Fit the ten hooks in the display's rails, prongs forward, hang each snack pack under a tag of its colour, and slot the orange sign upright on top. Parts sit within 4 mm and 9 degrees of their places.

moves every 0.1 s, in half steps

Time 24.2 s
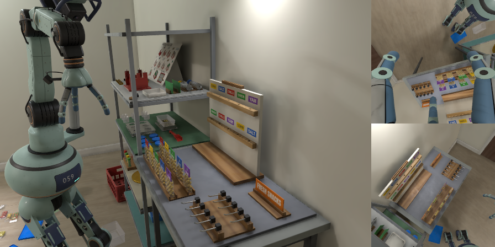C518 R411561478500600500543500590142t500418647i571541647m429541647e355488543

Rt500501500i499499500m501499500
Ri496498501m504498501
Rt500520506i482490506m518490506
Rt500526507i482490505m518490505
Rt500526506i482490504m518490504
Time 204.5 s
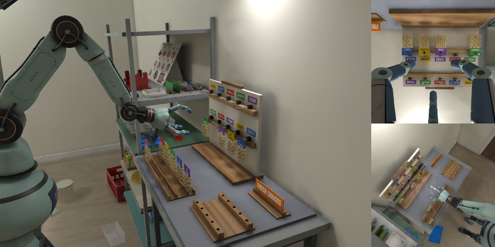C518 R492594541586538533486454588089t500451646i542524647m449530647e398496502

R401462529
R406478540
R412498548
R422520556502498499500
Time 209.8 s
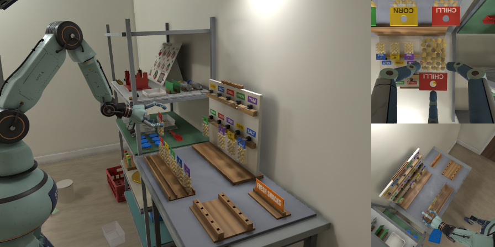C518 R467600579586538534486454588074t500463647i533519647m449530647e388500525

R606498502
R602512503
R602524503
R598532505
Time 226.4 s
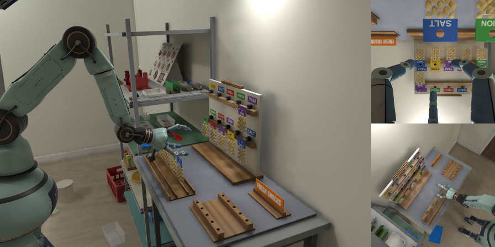C518 R491612523586537534486454587089t500451647i543525647m449530647e411506496

R446538499
R460528498
R480514499
R493504500
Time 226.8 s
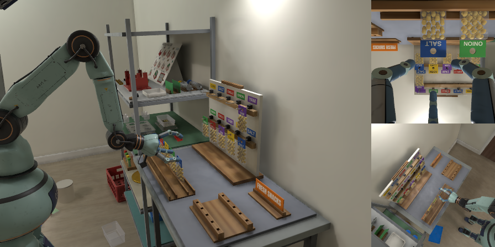C518 R484617523586537534486454587089t500451647i543525647m449530647e414509498

hold
hold
R506516501502502499500
R509534503
R511548505500500500500
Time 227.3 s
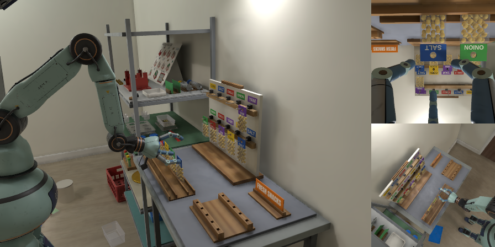C518 R485621523587537534486453587089t500451647i543525647m449530647e416513499

R511550505
R508548504
R507542503
R506536501
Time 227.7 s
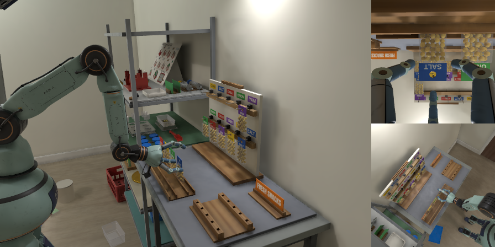C518 R487631524587537534486453587089t500451647i543525647m449530647e422522501

R504526499
hold
R500504500
hold
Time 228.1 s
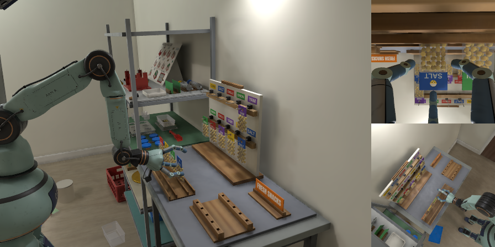C518 R488634524587537534486453587089t500451647i543525647m449530647e424526501

hold
Rt500511500i491495500
Ri490494500
Rt500509500
hold
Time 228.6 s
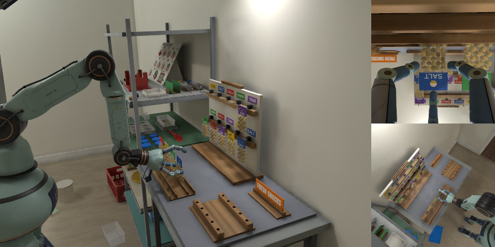C518 R488634524587537534486453587076t500461647i535520647m449530647e424526501

Rt500502500i497498500
Rt500503500i496497500
Rt500504499i495496499
Rt500505499i494496499
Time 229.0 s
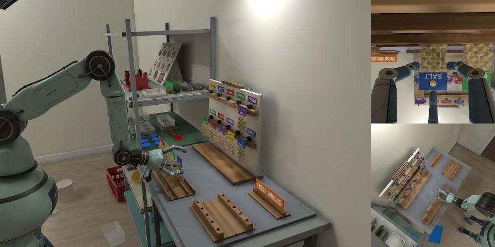C518 R488634524587537534486453587075t500462647i533520647m449530647e424526501

Ri494495499
Rt500505499i494494498
hold
hold
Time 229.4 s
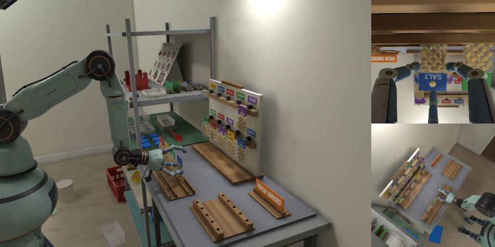C518 R488634524587537534486453587074t500462647i531520647m449530647e424526501

R500476500
R500450500
R498428501
R496416501
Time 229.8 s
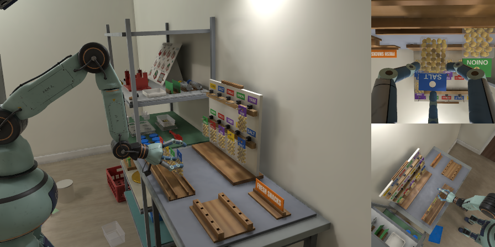C518 R487625525587537534486453587074t500462647i531520647m449530647e419517500

R492404503
R486398505
R480396506
R475394510
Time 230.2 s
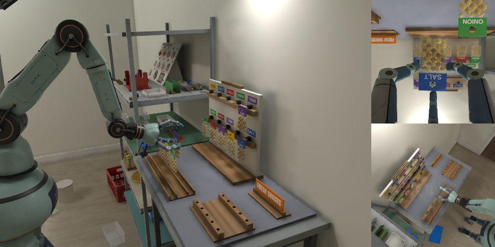C518 R484604525587537534486453587074t500462647i531520647m449530647e404499497

R467396515
R461400522
R458408531
R459418543
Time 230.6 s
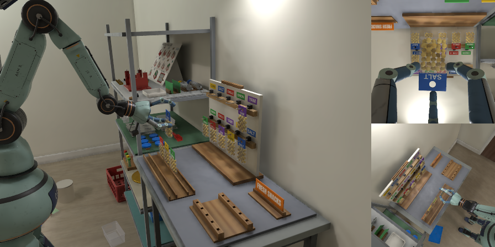C518 R476582530587537534486453587074t500462647i531520647m449530647e382484493

R467434554498498501500
R479454561500496500500
R498474567
R514490573
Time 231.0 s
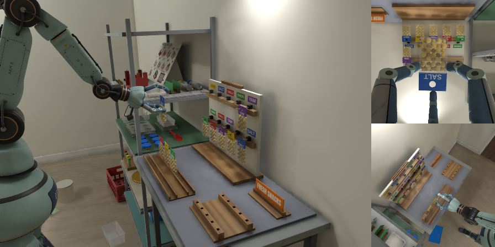C518 R471572543586537535485453587074t500462647i531520647m449530647e372481493

R533502579500498500500
R551510584
R563514581
R571518575
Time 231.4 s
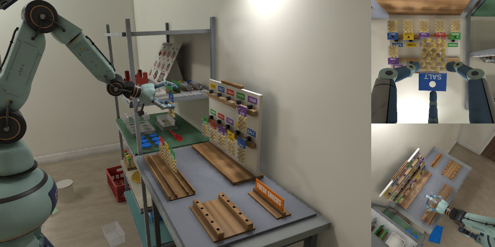C518 R481573560586537535484453587074t500462647i531520647m449530647e381486503

R579518569500500500500
R586518565
R589514558
R591512551
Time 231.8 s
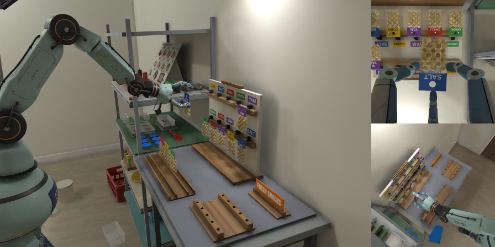C518 R499576575586538535485453587074t500462647i531520647m449530647e394497513

R584508541
R576504533
R562502523
R547500516
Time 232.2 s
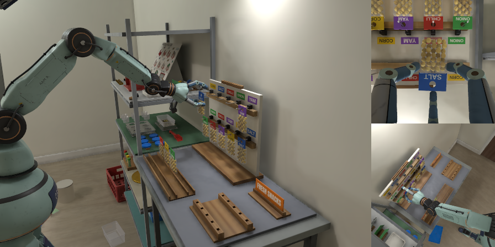C518 R516578583586538535485453587074t500462647i531520647m449530647e403508518

R526498506
R508498502
hold
hold
